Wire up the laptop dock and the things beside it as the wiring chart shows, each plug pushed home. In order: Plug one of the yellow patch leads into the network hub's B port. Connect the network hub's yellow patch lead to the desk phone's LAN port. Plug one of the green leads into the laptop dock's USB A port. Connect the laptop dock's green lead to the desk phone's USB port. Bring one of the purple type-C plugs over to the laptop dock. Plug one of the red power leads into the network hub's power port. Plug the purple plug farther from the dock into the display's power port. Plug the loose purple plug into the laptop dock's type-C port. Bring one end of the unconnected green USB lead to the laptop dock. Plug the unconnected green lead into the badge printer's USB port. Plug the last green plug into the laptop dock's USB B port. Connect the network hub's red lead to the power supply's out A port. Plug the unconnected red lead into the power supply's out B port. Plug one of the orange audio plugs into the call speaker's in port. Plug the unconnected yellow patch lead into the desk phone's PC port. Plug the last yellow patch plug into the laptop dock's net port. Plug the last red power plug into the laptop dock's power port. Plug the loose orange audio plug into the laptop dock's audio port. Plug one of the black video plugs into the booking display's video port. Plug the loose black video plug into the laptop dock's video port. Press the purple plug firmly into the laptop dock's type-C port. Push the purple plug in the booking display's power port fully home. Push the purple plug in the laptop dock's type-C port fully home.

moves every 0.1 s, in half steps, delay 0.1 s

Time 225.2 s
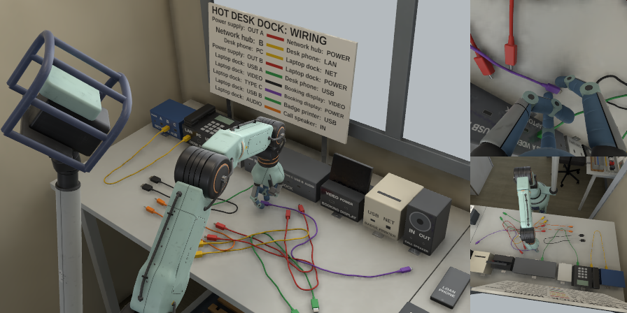C535 R505788595496600502409495541030t500529602i518511647m482510647e468701521

R508498507500490500500
hold
R501500502500498500500
hold
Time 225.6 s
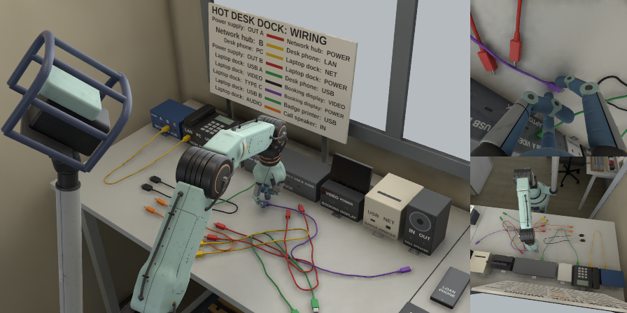C535 R506787596495600502407495537030t500528602i518511647m482510647e469702522

hold
Ri499499500m501499500
hold
Ri499499500
Rm501500500
hold
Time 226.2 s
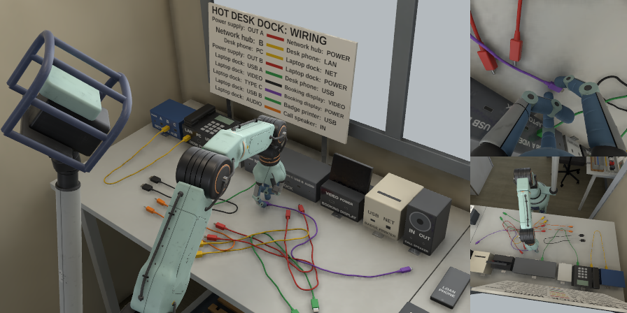C535 R506787596495600502407495537029t500528602i517510647m483510647e469702522

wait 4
R500502500
R500504500
R500508500498498501500
R500510500
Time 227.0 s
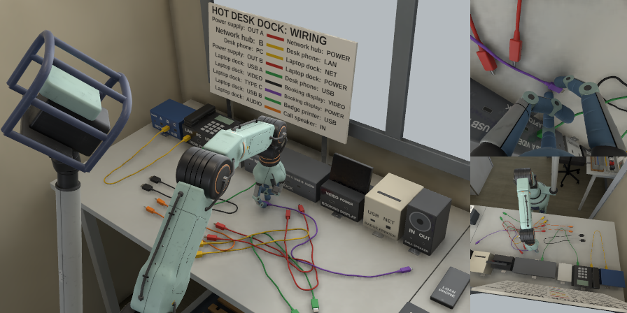C535 R506788596495600502407495536028t500528602i517510647m483510647e469702522

R501510502
R500510500
R500500500
Ri499500500
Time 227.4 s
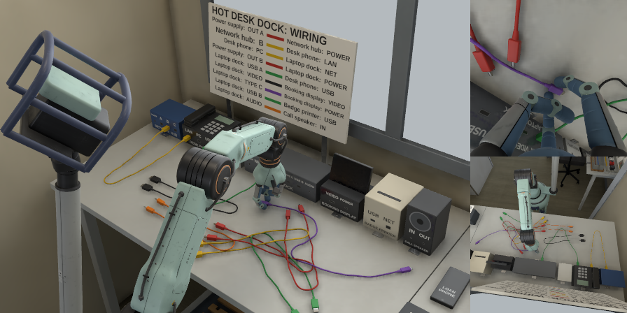C535 R506789596495600501407495536028t500529602i517509646m483509646e469703522

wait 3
Rm500500501
hold
Rm499499501
R500500500
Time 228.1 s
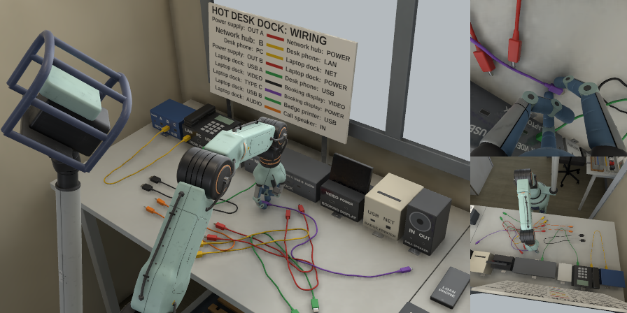C535 R506789596495600501407495536028t500529602i516509646m484509647e469703522

Rm499500500
hold
Rm499501499
Rm499501499
Ri492496500m508496499
Rm508495500
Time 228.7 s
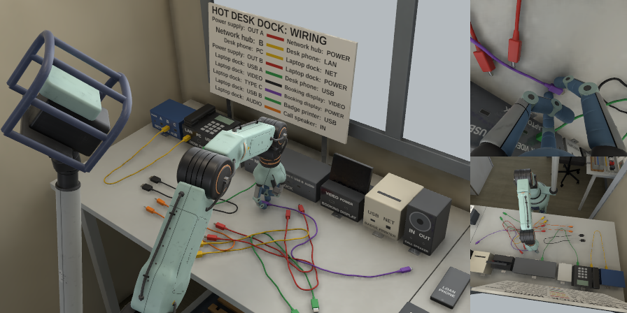C535 R506789596495600501407495536028t500529602i516509646m483510646e469703522

Ri494496500
Ri493496499m508496499
Ri490495497m513495497
Ri487494496m516494496
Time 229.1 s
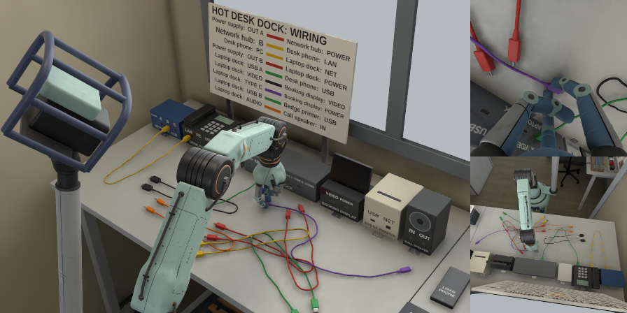C535 R506789596495600501407495536021t500528602i512506648m487506648e469703522

Ri484494493m519495493
Ri481496490m521495490
Ri479498489m520498489
Ri478501489m518501490
